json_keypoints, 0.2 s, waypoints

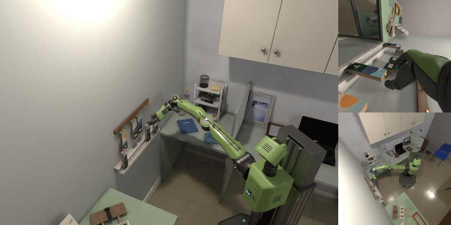R 438 -760 948, 67 -50 -55, 60 80 -1, 53, tips 24 22 125, 21 88 125, 4 90 125, -10 38 59. Base. Camera 905 683 2050, -32 -76 -57, -92 38 1
{"arm": {"points": [357.6, -699.8, 1014.6, 415.9, -789.1, 948.7, 459.3, -731.0, 948.3], "thumb": [24.3, 21.5, 124.9], "index": [20.9, 88.4, 125.3], "middle": [4.1, 89.7, 125.4], "ring": [-9.7, 37.6, 58.6]}, "base": [0.0, 0.0, 0.000]}

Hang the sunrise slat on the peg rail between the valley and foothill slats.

{"arm": {"points": [357.7, -699.9, 1014.8, 416.1, -789.1, 948.8, 459.4, -731.1, 948.4], "thumb": [25.0, 21.5, 124.9], "index": [20.9, 88.5, 125.3], "middle": [4.2, 89.2, 125.4], "ring": [-9.7, 37.7, 58.6]}, "base": [7.0, -0.1, -0.033]}
